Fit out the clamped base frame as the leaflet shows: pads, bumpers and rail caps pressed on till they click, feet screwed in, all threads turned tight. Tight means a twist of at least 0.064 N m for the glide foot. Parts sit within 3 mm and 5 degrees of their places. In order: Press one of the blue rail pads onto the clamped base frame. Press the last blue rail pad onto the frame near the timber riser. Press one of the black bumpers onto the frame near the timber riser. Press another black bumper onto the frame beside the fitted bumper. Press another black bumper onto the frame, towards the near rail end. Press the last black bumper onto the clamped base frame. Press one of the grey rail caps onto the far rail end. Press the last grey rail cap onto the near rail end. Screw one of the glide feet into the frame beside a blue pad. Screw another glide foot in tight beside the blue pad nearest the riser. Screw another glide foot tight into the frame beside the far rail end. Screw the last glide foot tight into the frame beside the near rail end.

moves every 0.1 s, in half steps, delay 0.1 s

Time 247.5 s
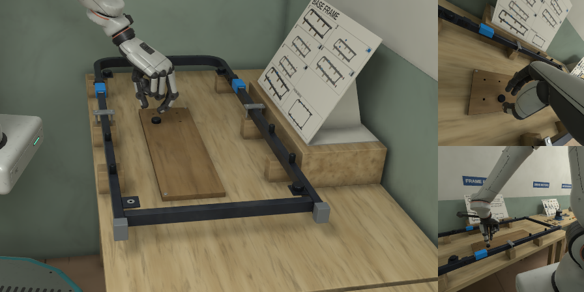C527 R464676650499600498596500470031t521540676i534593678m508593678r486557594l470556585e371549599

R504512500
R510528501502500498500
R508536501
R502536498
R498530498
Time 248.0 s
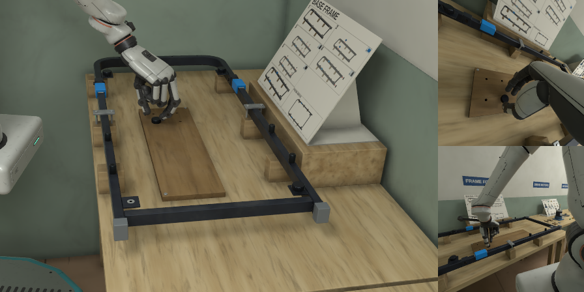C527 R465682650500600499596500470031t521540676i534593678m508593678r486557594l470556585e375550601

R498522498
R498510498
hold
hold
R498502498t500504500i500495500m501495500
R498500498
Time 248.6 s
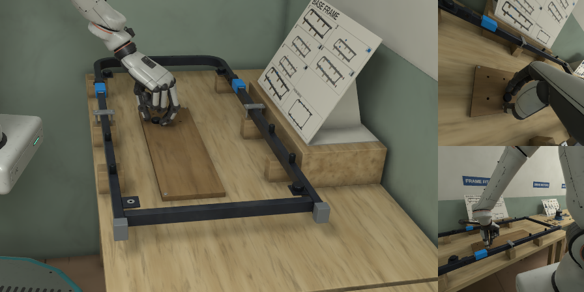C527 R465686650500600499596500470030t521541676i534592678m508593678r486557594l470556585e377551604

R500500498t500504500i500494499m500494499
Rt500504501i500494500m500494500
Rt500504500i500495500m500495500
Rt500499500i500501500m500495500
Rt500503499i500498499m500499499
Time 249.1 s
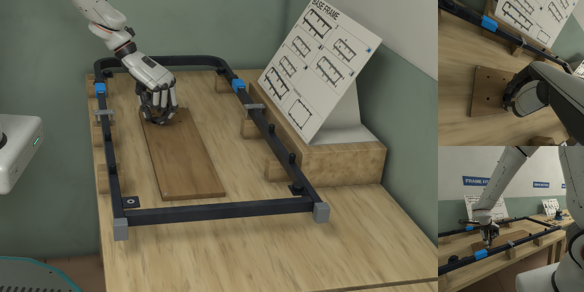C527 R465686650500600499596500470019t521544677i534585679m509584678r486557594l470556585e377551603

Rt501507498i499495499m500498499r500500499l500500499
Rt501512497i499493498m500497498r500500496l500500496
Rt501515496i499493498m499495498l501500496
Rt501514497r500500496l501501496
Rt502513497r500500496l501501496
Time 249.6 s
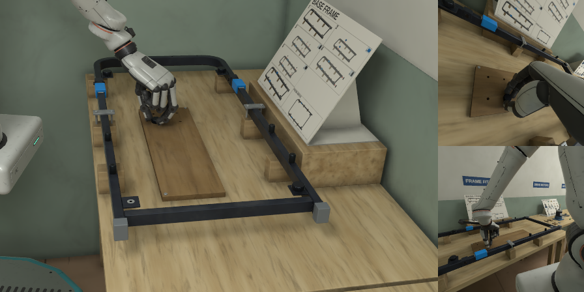C527 R465686650500600499596500470016t521546676i534585678m509583677r486557590l470556581e377551604

R498498498r500500496
R498494498i498492498r499501496l500501497
R498490498r499501496l500501497
R500484498
R500478498r500501496l500501497
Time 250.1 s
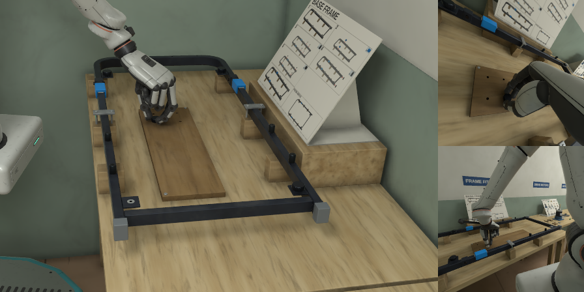C527 R465685650500600499596500471016t521547677i534585679m508583677r486558584l470558576e376551603

R500466494
R499454488500498500500
R498446464500494500500r500502498l500501498
R498446438500490500500
R498452414500486502500
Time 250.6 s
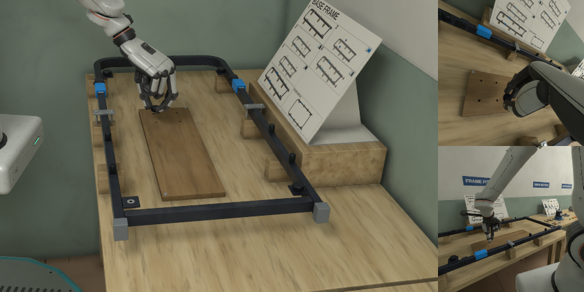C527 R465675647500600499596499472016t521547677i534585679m508582677r486559581l469559573e370548596

R498462402500484502500r499502499
R497468398500484500500
R499468398500484498500
R500470406498484498500
R498472410498486500500
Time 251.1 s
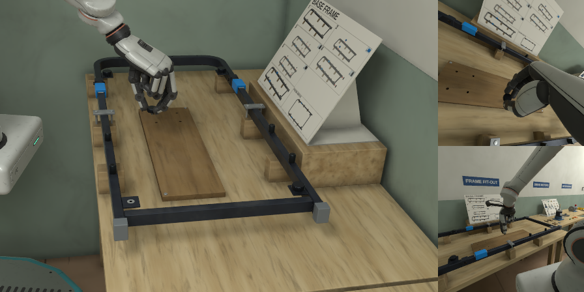C527 R465664619500600500599500489016t521547677i534585679m508582677r486561579l469560572e351547582

R499476416498488500500
R499480426498488500500
R500484432498488500500
R499484430498488500500
R498486432498490500500
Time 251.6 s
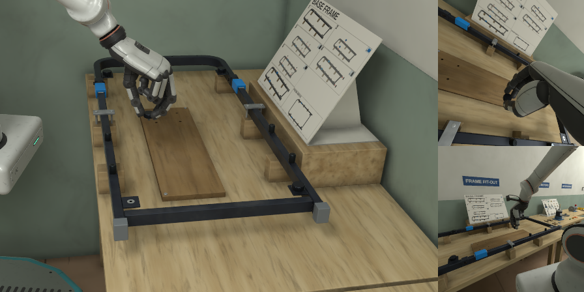C527 R465658597500600500600500501016t521547677i534585679m508582677r486561579l469560572e339548583

R497486430498490500500
R499488430498488500500
R501488424498486500500t501511497i498491497
R499490422498486500500
R498492412498486500500
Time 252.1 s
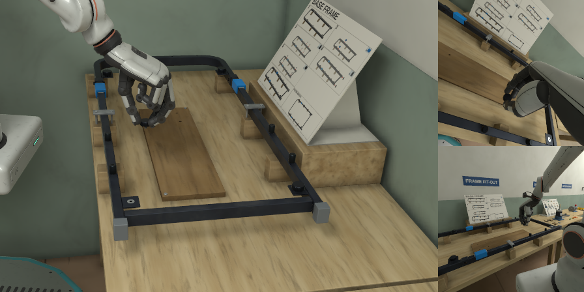C527 R465655578500600500599500512016t520547677i534585679m508582677r486561579l469560572e339549589

R500492400498484500500
R499494396498482502500
R499498392498482502500
R499500392498482500500
R499502394498482500500
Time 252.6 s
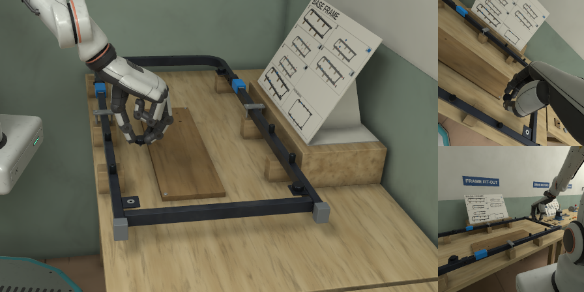C527 R465653550500600500596500528016t520546677i534585679m508582677r486561579l469560572e353547588

R499502394498482502500t502512497i499491497m501497499
R499504392496482502500
R498508402498484502500
R498514412498486502500
R498524438498490500500
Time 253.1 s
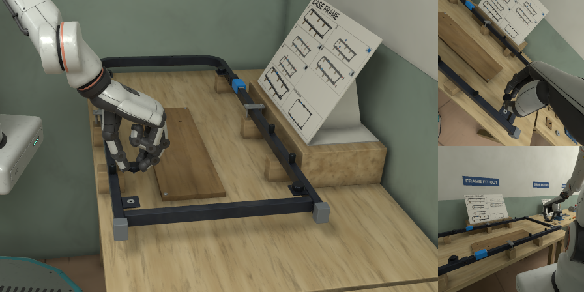C527 R464655521500600500590500544016t520546677i534585678m509583678r486561579l469560572e370548573

R500530470498496500500
R499524490
hold
R498500502
hold
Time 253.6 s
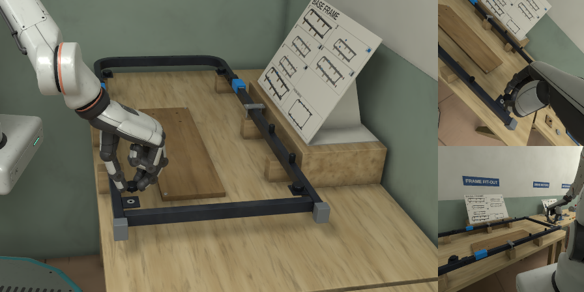C527 R464660514500600499588501547016t520546677i534585678m509583678r486561579l469560572e375551565

Rt503512497i498491497
hold
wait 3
R498500502
hold
hold
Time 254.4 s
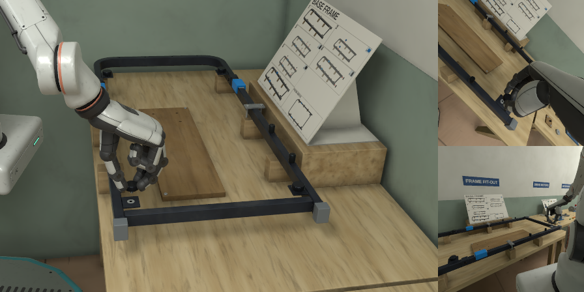C527 R464660515500600499589501546016t521546677i534585678m509583678r486561579l469560572e375551565

R498510500500498500500
R496520496
R496520496
R496516498
R498514500
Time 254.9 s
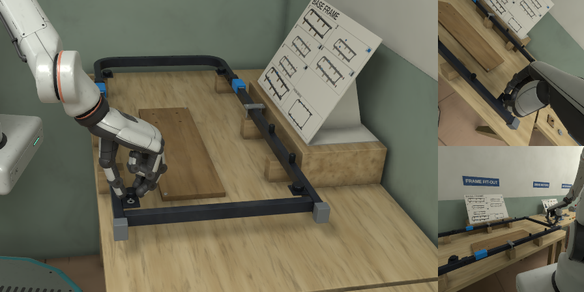C527 R464664514500600499588501547016t521546677i534585678m509583678r486561579l469560572e376551563

R500510500
R500506500
Rt504511497
hold
hold
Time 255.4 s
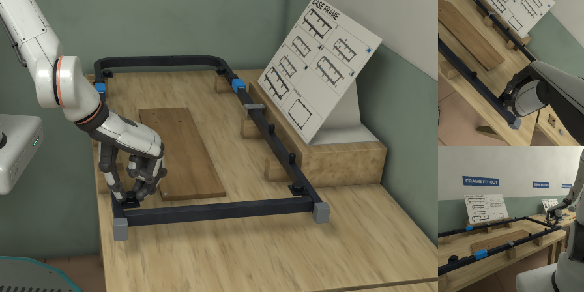C527 R464666514500600499588501547016t521546677i534585678m509583678r486561579l469560572e377552562

R498502500500526500500t503515496i497489496m499495498
R498504500500550500500t503516496i497488496
R496504500500560498500t503517495
R496506500498556498500
R498506500498534498500
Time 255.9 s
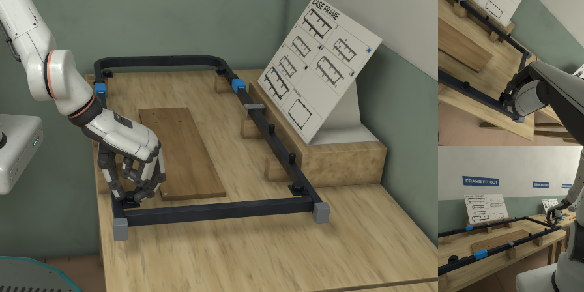C527 R464666514500600500599500514015t522547677i534585678m509582677r486561579l469560572e372549569

R498506500498512500500
hold
hold
R498498500
R498492500
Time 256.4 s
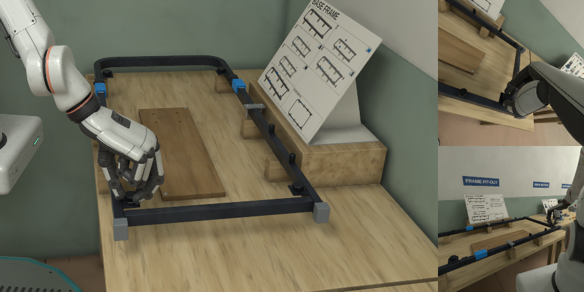C527 R464666514500600499600500504015t522547677i534585678m509582677r486561579l469560572e370548572

R500492500
hold
hold
R496500500t501508498i499493498m500498499
R494506502t499500500i500499500m500500501
R494506502t500499500i500501500m500501500
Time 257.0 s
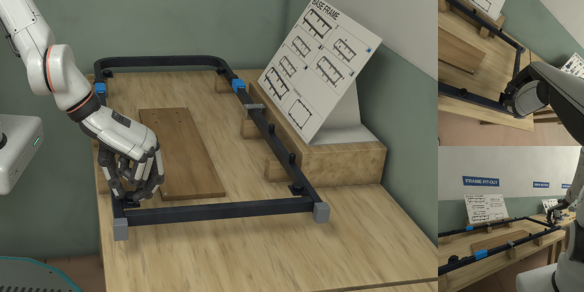C527 R463666514500600499600500504016t522547677i534585679m509582678r486561579l469560572e369548572

R492506497t500498500i500501500m500502500
R480506467t500498500i499502500
R476504443500496500500t500497500i499501500m500502500
R510504463t500495500i498499498m500507500r500498505l501498505
R547504511500496502500t500497500i499498497m500507500l500498504
